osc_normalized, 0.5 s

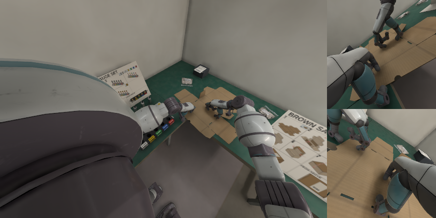R 726 179 806, 0 1 -100, 16 99 1, 32, tips 24 22 137, 24 95 138, 8 54 93. L 565 295 808, 17 -1 -99, -98 8 -17, 32, tips 24 -22 136, 24 -95 139, 8 -55 93. Base. Camera 108 55 1514, 40 46 -79, 75 -66 0

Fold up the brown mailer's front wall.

[0.000, 0.000, 0.000, 0.000, 0.000, 0.000, 0.36, 0.000, 0.000, 0.000, 0.000, 0.000, 0.000, 0.000, 0.000, 0.000, 0.026, 0.006, 0.000, 0.000, 0.000, 0.000, 0.46, 0.000, 0.000, 0.000, 0.000, 0.000, 0.000, 0.000, 0.000, 0.000, 0.000, 0.000, 0.000]
